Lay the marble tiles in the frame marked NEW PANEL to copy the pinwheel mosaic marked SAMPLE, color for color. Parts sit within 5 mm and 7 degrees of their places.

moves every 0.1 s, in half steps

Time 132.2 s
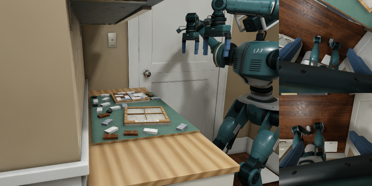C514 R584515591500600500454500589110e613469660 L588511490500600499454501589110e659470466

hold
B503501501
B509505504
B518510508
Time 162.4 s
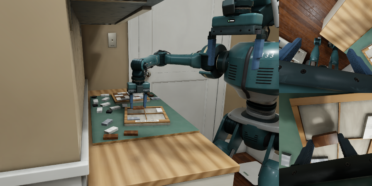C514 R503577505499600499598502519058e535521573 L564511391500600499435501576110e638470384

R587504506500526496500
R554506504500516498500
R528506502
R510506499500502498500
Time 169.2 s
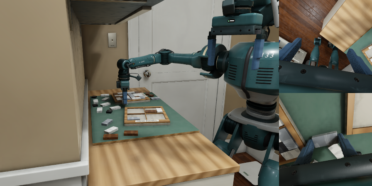C514 R481579538500600499519499402058e542520580 L564511391500600499435501576110e638470384

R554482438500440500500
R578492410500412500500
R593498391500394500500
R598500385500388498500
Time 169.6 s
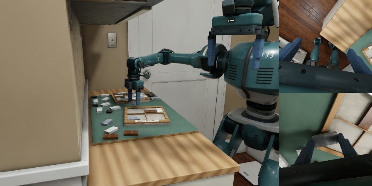C514 R496577520499600500572501431058e542520580 L564511391500600499435501576110e638470384

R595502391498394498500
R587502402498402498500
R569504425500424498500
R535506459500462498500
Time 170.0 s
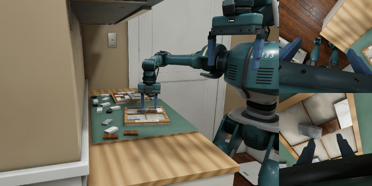C514 R515577499499600500600501495052e535523572 L564511391500600499435501576110e638470384

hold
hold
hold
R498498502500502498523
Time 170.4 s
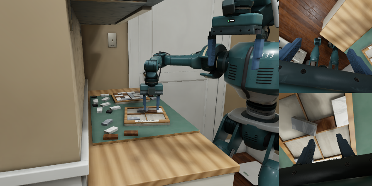C514 R516578498500600500600500500052e534523571 L564511391500600499435501576110e638470384

R492494507502508494500
R481492515501520488500
R471492522503532484500
R462492531505540484500
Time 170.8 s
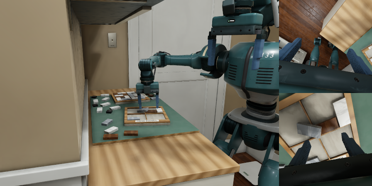C514 R513576501508600500599492486075e534523571 L564511391500600499435501576110e638470384

R458494533507544481500
R464498529507538481500
R473502522507530483500
R485502513505520488500
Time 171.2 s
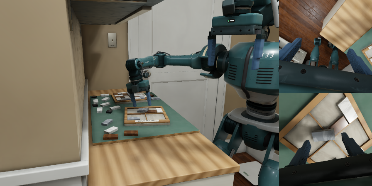C514 R505576507522597501589480458075e533524570 L564511391500600499435501576110e638470384

R494500506503510492500
hold
R500500500
hold
hold
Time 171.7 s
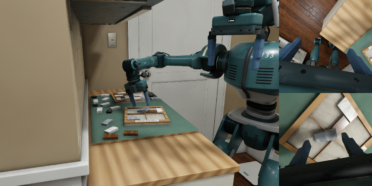C514 R504576508526597501586477454075e532524569 L564511391500600499435501576110e638470384

R502508498500502498500
R502516498
R504520498500502498500
R506522500
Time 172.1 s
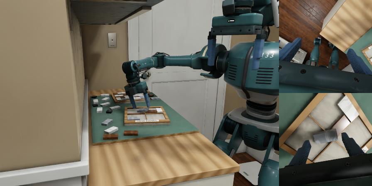C514 R504578507527596501585476453075e532525568 L564511391500600499435501576110e638470384

R506518500
R504510500
hold
hold
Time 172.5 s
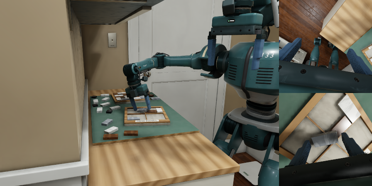C514 R505581507527596501585476453075e532525569 L564511391500600499435501576110e638470384

hold
R500500500498500500477
hold
hold
hold
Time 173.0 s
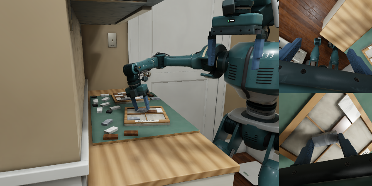C514 R505581507527596500585476453059e533525569 L564511391500600499435501576110e638470384

hold
hold
R498496500500500502493
R498488500500498504504
R498476500500496506500
